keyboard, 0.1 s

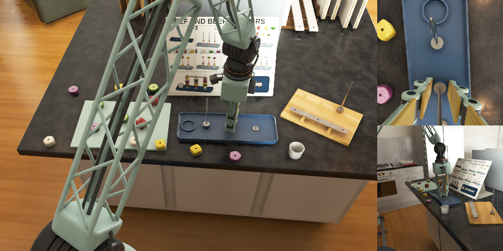R 147 978 848, 0 100 0, 25 0 97, 35. Camera 1018, -1 76 65, 100 1 0

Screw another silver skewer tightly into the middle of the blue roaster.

> q8
